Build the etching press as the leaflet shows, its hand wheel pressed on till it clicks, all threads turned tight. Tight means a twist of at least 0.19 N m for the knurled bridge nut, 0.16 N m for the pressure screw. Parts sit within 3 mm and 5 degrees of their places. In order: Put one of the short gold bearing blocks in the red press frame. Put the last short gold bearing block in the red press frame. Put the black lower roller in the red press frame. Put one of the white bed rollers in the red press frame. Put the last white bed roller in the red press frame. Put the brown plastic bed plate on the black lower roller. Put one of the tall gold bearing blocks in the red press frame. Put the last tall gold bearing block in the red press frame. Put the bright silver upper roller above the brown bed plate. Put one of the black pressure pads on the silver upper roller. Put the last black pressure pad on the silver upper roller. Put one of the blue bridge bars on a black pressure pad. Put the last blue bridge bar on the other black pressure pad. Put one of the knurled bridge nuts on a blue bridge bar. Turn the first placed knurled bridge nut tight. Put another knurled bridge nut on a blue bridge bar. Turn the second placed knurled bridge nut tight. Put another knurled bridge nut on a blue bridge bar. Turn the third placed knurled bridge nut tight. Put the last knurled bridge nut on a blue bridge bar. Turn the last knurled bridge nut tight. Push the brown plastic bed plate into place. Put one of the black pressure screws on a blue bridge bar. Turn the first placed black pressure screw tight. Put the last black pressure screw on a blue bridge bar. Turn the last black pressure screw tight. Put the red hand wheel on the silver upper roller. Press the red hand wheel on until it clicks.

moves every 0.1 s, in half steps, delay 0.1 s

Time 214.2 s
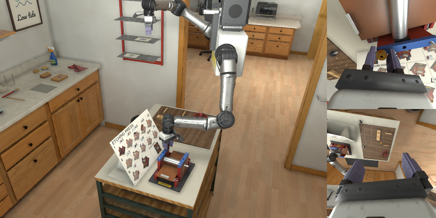C531 R479631730500600500505500600094e530600792 L512767583500600500423501436030e594719585

L500500500500502500500
hold
hold
hold
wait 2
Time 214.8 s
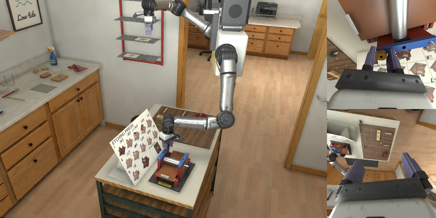C531 R479631730500600500505500600094e530600792 L512767583500600500423500436030e594719584

hold
hold
hold
L500500500500508500500
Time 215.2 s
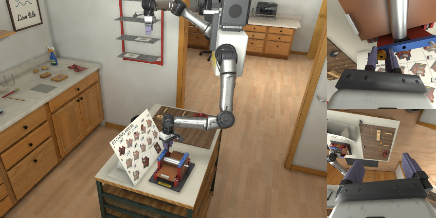C531 R479631730500600500505500600094e530600792 L512767583500600500423501436024e594719584

L500500500500544500500
L500500500500582500500
L500500500500602500500
L500500500500606500500
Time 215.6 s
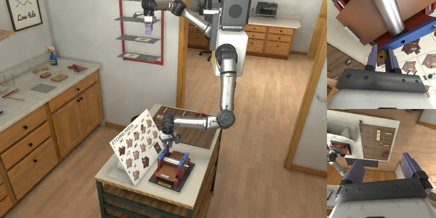C531 R478631730500600500505500600094e530600792 L512767582501600501404501472023e593715581

L501500503500608500500
L501500503499608502500
L501500503499606502500
L502500501500606500500
